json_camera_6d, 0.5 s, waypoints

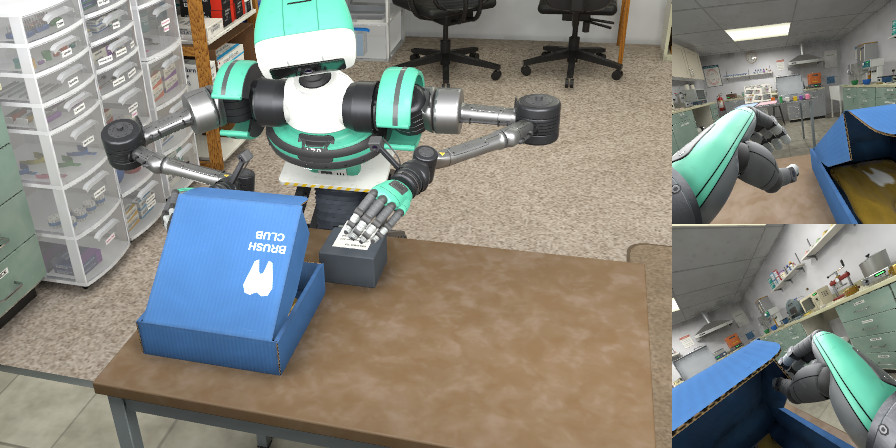R -309 3 1567, -6 65 -76, -94 -29 -17, 0, tips 17 40 125, 22 56 126, 5 50 123, -13 49 120, -28 51 109. L 32 13 1476, -63 78 -3, 9 11 99, 30, tips 15 -24 124, 21 -69 125, 4 -69 125, -12 -70 121, -28 -72 109. Base. Camera 926, -5 -87 -49
{"right": {"position": [-0.309, 0.003, 1.567], "rotation": [0.329, -0.705, -0.629, -0.943, -0.287, -0.171], "gripper": 0.000, "thumb": [0.017, 0.040, 0.125], "index": [0.022, 0.056, 0.126], "middle": [0.005, 0.050, 0.123], "ring": [-0.013, 0.049, 0.120], "little": [-0.028, 0.051, 0.109]}, "left": {"position": [0.032, 0.013, 1.476], "rotation": [-0.772, -0.619, 0.142, 0.092, 0.112, 0.989], "gripper": 0.030, "thumb": [0.015, -0.024, 0.124], "index": [0.021, -0.069, 0.125], "middle": [0.004, -0.069, 0.125], "ring": [-0.012, -0.070, 0.121], "little": [-0.028, -0.072, 0.109]}, "base": [0.000, 0.000, 0.000]}

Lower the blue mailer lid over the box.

{"right": {"position": [-0.309, 0.003, 1.567], "rotation": [0.332, -0.704, -0.628, -0.942, -0.288, -0.175], "gripper": 0.000, "thumb": [0.014, 0.059, 0.117], "index": [0.020, 0.041, 0.119], "middle": [0.004, 0.049, 0.123], "ring": [-0.013, 0.049, 0.120], "little": [-0.028, 0.051, 0.109]}, "left": {"position": [0.023, -0.008, 1.444], "rotation": [-0.703, -0.597, 0.386, 0.381, 0.142, 0.914], "gripper": 0.031, "thumb": [0.015, -0.025, 0.124], "index": [0.021, -0.070, 0.125], "middle": [0.004, -0.069, 0.125], "ring": [-0.012, -0.070, 0.121], "little": [-0.028, -0.072, 0.109]}, "base": [0.000, 0.000, 0.000]}
